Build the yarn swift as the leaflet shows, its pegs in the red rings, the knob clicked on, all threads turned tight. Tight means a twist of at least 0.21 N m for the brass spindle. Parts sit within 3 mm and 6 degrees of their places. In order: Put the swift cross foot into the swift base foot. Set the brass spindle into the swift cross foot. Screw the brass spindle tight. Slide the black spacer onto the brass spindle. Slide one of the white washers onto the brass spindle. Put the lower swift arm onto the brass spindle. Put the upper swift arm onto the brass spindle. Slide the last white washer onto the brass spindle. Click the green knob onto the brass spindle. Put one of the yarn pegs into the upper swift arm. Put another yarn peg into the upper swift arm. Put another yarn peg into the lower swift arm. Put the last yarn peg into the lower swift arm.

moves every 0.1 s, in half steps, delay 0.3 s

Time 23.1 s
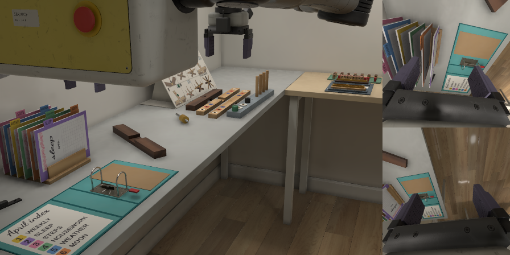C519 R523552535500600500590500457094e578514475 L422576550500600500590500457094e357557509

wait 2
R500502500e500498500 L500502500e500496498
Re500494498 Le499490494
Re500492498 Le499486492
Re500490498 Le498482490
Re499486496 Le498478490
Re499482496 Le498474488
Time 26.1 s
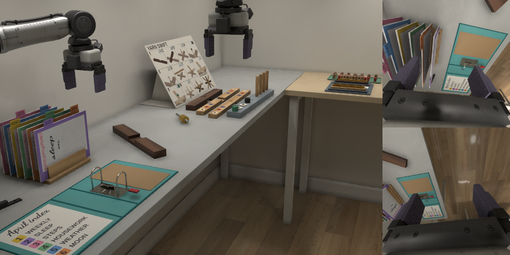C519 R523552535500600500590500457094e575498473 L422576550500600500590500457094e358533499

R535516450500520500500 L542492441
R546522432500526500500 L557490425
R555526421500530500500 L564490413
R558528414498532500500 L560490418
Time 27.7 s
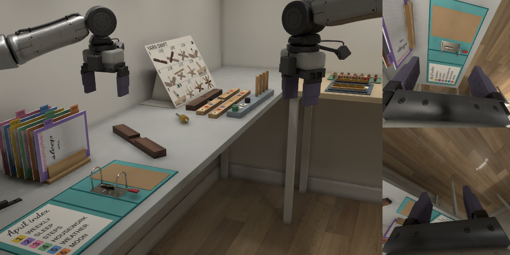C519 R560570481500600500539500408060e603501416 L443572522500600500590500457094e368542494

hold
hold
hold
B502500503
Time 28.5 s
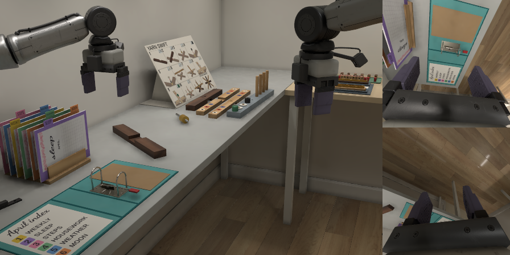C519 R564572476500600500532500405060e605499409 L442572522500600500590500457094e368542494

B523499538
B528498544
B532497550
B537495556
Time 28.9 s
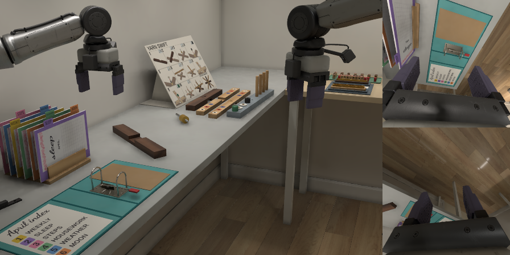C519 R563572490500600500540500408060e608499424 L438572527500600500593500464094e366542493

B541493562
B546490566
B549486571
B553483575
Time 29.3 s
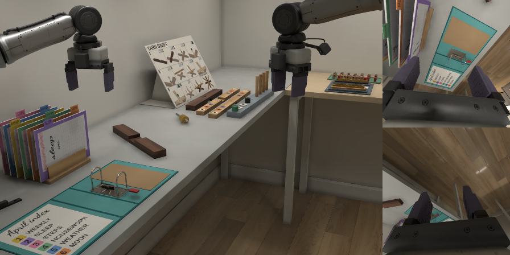C519 R558572517500600500553500415060e612499457 L429572535500600500598500479094e363542490

B556479579
B557474581
B558469583
B559465585
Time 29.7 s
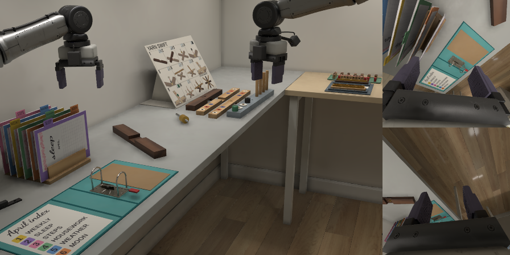C519 R550572554500600500570500428060e615499505 L420572544500600500600500500094e364542487

B558461587
R500500500 L500500500 B556457588
B553453588
B549450587
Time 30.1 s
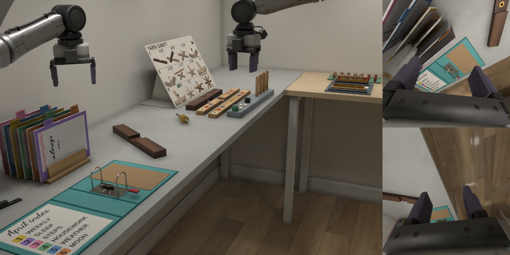C519 R538572594500600500585500447060e612499562 L414572553500600500597500524094e373542484

B545448586
B540447585
B535446583
B531447580
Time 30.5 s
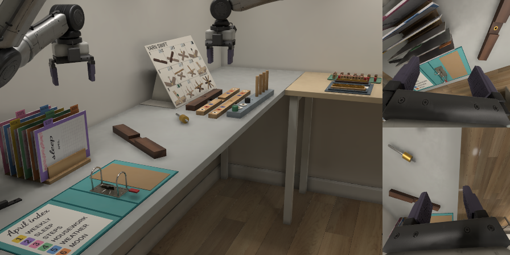C519 R522572630500600500596500471060e601499617 L413572558500600500588500548094e389542481

B526449575
B521452572
B516455568
B512459563
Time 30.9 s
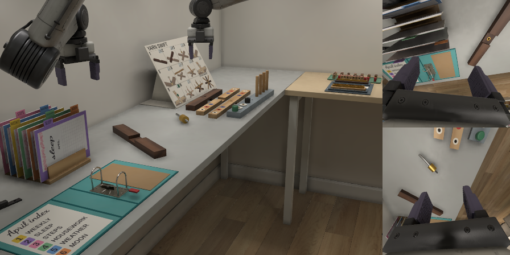C519 R505572655500600500600500494060e584499662 L416572560500600500574500568094e412542479

B510462557
B507467551
B505471546
B503476540
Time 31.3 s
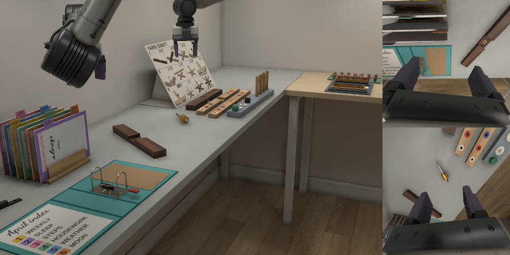C519 R492572668500600500599500514060e566499693 L423572558500600500559500581094e434542479

B502480533
B501484526
B500489519
B500493512
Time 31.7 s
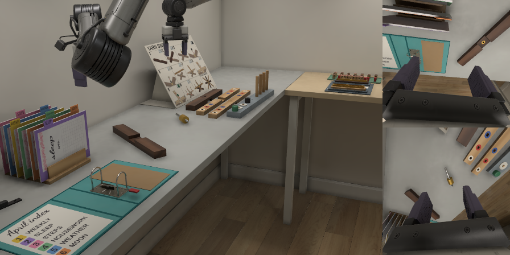C519 R482572674500600500596500526060e552499709 L428572556500600500548500588094e450542479

hold
hold
hold
hold
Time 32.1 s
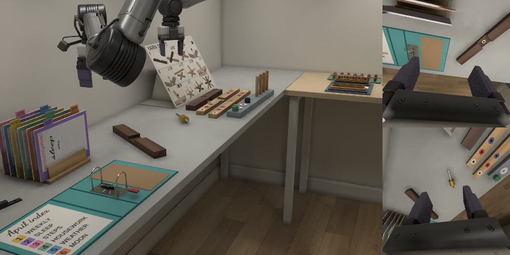C519 R479572675500600500595500531060e545499715 L430572554500600500544500590094e458542479

hold
hold
E500509
E501532
E501560
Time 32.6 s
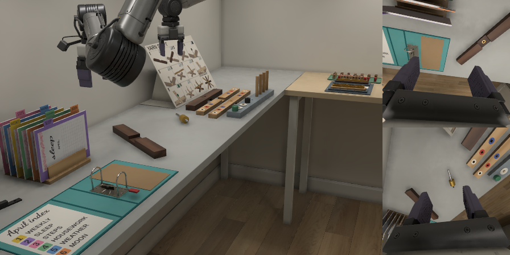C519 R479572675500600500595500531060e545499715 L430572554500600500544500590094e458542479

E501578
E501574
E501550
hold
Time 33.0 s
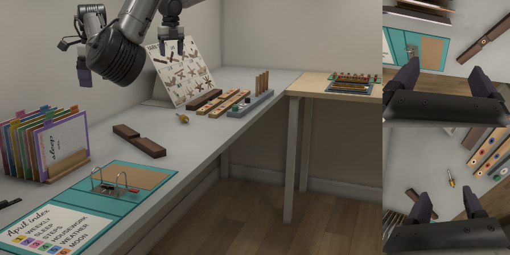C519 R479572675500600500595500531060e545499715 L430572554500600500544500590094e458542479

hold
hold
hold
hold
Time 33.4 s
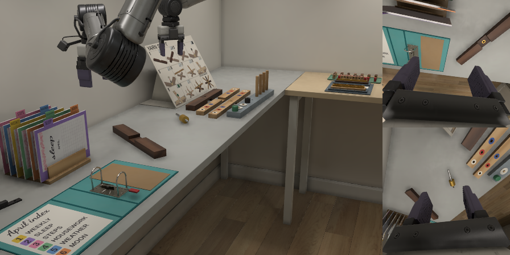C519 R479572676500600500595500531060e545499715 L430572554500600500544500590094e458542479

hold
R505504507500502500500 L495500491
R511512519500506500500 L488500478
R521524533500512500500 L479500457
R532534550500518500500 L470498440
R543544566500524500500 L461498419
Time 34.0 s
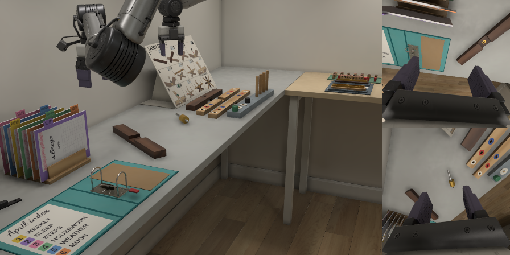C519 R480573677500600500595500530060e546499715 L430572553500600500544500590094e458542478

R551550577500526500500 L455498404
R553554581500528500500 L449498397
R553556583500530500500 L450500399
R552556585500530500500 L450502401
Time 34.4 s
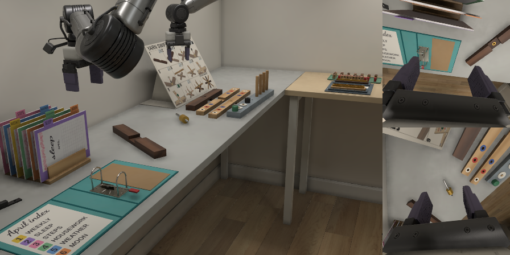C519 R487581688500600500599500516060e553497715 L423572539500600500544500590094e458535468

R554556585500528500500 L453504404
R554556585502528500500e514498498 L458512415
R554554585502530500500e506500499 L469522432
R552554585500530500500e503510495 L481526458
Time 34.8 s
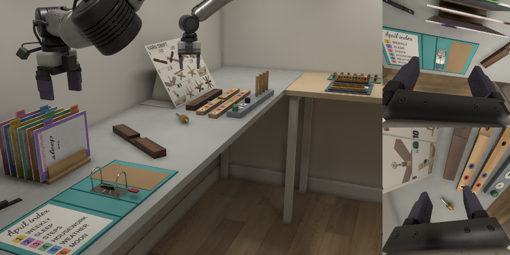C519 R498592705500600499600500495060e561496715 L413572518500600500544500590094e460521453

R551556583500528500500e499518494 L491522481
R551558577502526500500e495528491 L497514494
R543558570502524500500e490536487
R537560555500520500500e481542485
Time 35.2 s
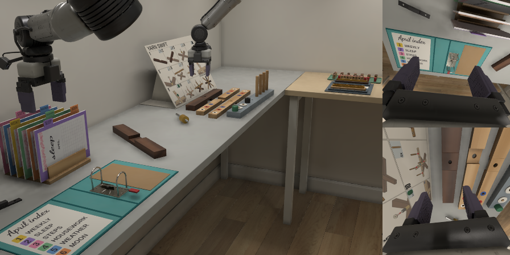C519 R509604723500600499597500474060e563497714 L407576506500600500544500590094e461513447

R524558539500514500500
R513546520500508500500
R505532505
R500516502
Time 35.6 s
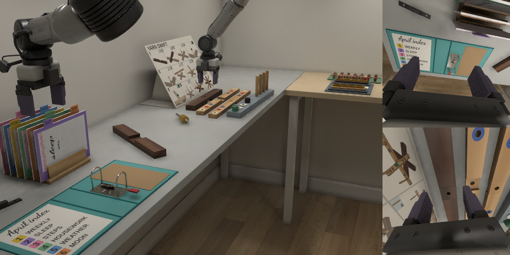C519 R518617737500600500591500459060e561504712 L407578505500600500544500590094e461513447

hold
hold
hold
R498508498
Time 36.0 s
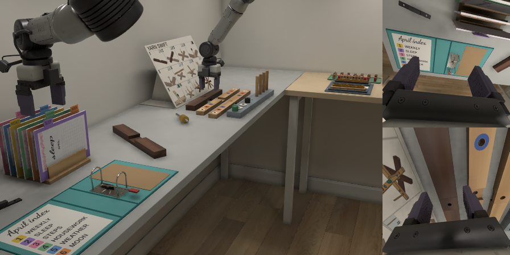C519 R519622738500600499590500457060e557510709 L406578505500600500544500590094e461513447

R497522496
R497540494502498500500
R497550496 L500500500
R498544498
R500530500
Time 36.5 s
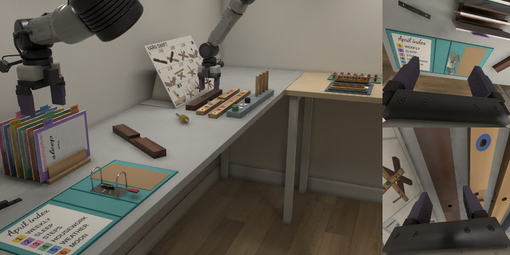C519 R519624738500600500590500457060e556512708 L407578505500600500544500590094e461513447

R500514500
R500504500
hold
R500500500500500500460
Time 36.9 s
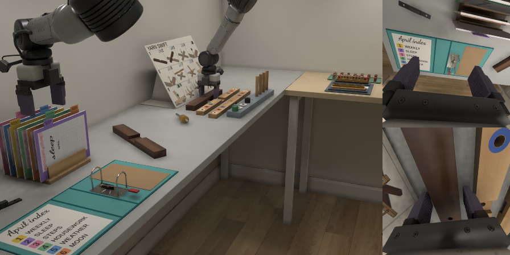C519 R518633738500600500590500457060e551520704 L407578505500600500544500590094e461514447

R500500500500500500460
R500500500500500500460
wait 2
R500500500500500500460
R500500500500500500460
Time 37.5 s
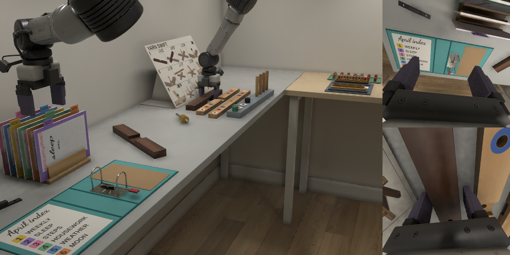C519 R518634738500600500590500457060e551521703 L407578505500600500544500590094e461514447

R500500500500500500490
R500498500500500500490
R500490500500500500490
R500478500
R497466496500498502500
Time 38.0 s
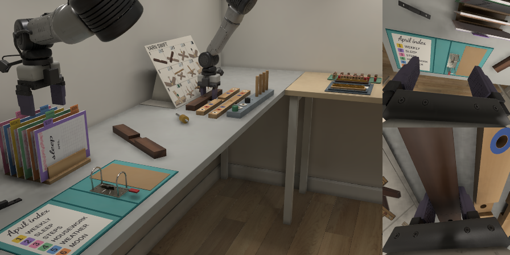C519 R518634738500600500590500457044e551521703 L407578505500600500544500590094e461514447

R496456486498494500500
R490460465498484500500
R485470444498476500500
R482484422498468500500e510474513
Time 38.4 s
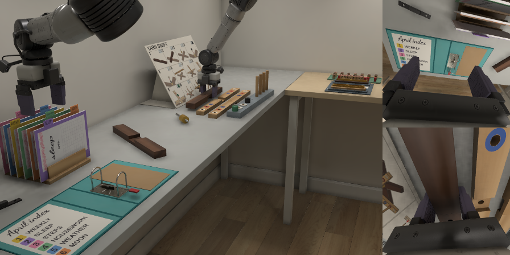C519 R518630737500600501591500458044e554517706 L407578505500600500544500590094e461514447

R479490414500464500500e502484510
R476494411500462500500
R476496411498462500500
R476496409498460500500
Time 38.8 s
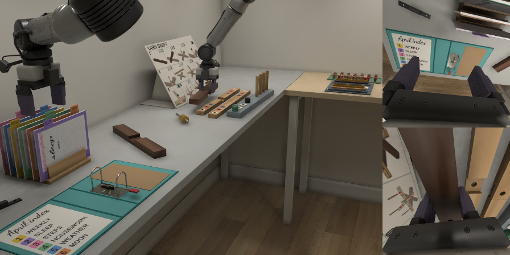C519 R516624727500600501596500473044e558509710 L407578505500600500544500590094e461514447

R474496411498462500500
R472496411498462500500
R472496413500462498500
R472496413500460498500e472518492
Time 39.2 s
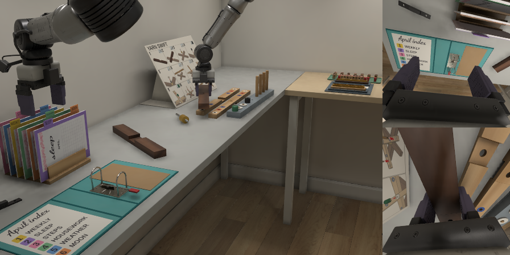C519 R511623708500600501600500501044e558509710 L407578505500600500544500590094e461514447

R470496414498462500500e468520491
R468496414498462500500e466522489
R468496414498462500500e463526485
R466496414498462500500e459528484
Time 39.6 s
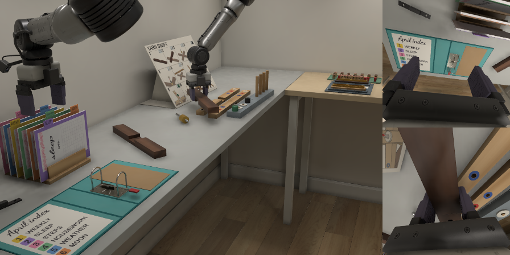C519 R505622689500600501596499529044e554513708 L407578505500600500544500590094e461514447

R467496416498462498500
R465496416500462498500
R465496416500460500500
R464496414500460500500
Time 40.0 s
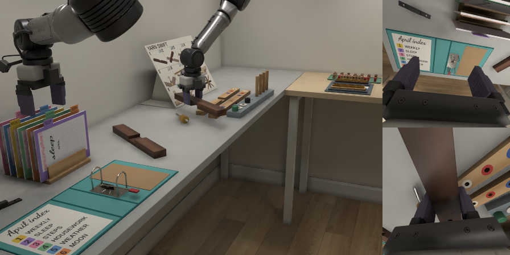C519 R498621671500600500584500555044e546518705 L407578505500600500544500590094e461514447

R465496416500462500500e440526469
R461496417498462498500e434522466
R459496417498462498500e434522464
R461496419500462500500e435524460
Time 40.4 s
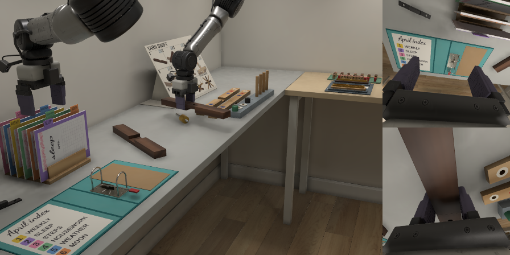C519 R491621654500600501564500576044e536525700 L407578505500600500544500590094e461514447

R461496419500462500500e434520456
R457494420500462500500e432516452
R455494418500462498500
R455496420500462498500
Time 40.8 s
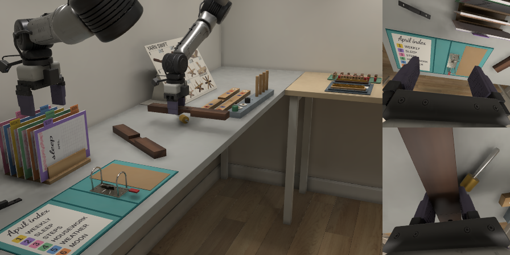C519 R483620637500600500541500591044e523530692 L407578505500600500544500590094e461514447

R457496420500462500500
R455496422500462500500e434504439
R453496422500462500500e433500436
R451494421500460500500e437498431
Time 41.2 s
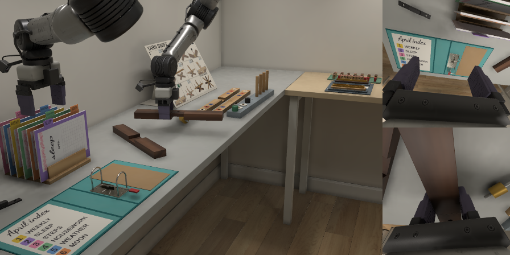C519 R474620619500600500514500599044e509533681 L407578505500600500544500590094e461514447

R451494421498460500500e442498428
R451496423500462498500e446496425
R450496425500464498500e449494423
R450500427500464500500e455494420
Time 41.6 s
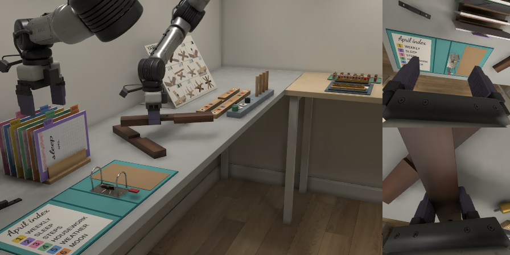C519 R464619603500600501485499599044e495534668 L407578505500600500544500590094e461514447

R455506434500466500500e466496422
R468518448500474500500e479502430
R478526463500482500500e491506441
R489528481500490500500e500508460
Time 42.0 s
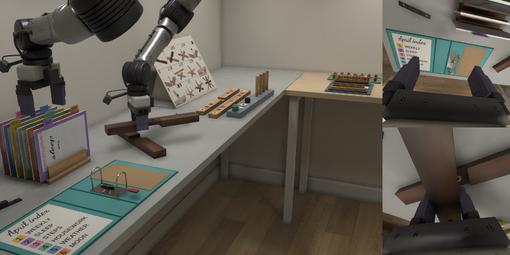C519 R453619587500600500458500591044e485533651 L406578505500600500544500590094e461514447

R495524493e505508477
R498514500
hold
hold
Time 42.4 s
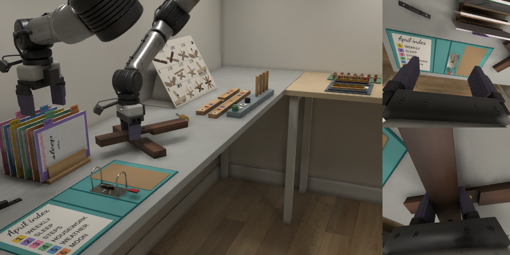C519 R448624578500600500445500584044e482534639 L407578505500600500544500590094e461514447

hold
hold
R494500511
R487500522
R476500538
